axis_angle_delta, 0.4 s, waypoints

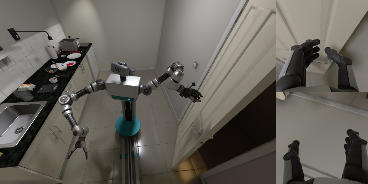R 711 -282 804, 77 -2 -64, -30 87 -39, 126, tips 0 -76 145, 23 74 146, 0 74 146, -23 74 147. L 313 659 1341, 15 92 -37, 99 -16 0, 13, tips 0 17 145, 23 -14 146, 0 -14 146, -23 -14 146. Base. Camera 927 279 1910, -73 -10 -68, -16 99 3

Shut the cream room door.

right position: 0.0 0.0 0.1; rotation: 0.10 -0.94 0.34 0.1; thumb: 0.0 0.0 0.0; index: 0.0 0.0 0.0; middle: 0.0 0.0 0.0; ring: 0.0 0.0 0.0
left position: -0.1 0.0 0.1; rotation: -0.13 -0.14 0.98 0.1; gripper: 1.3; thumb: 0.0 0.0 -0.1; index: 0.0 0.0 0.0; middle: 0.0 0.0 0.0; ring: 0.0 0.0 0.0
base: 2.2 0.5 7.0
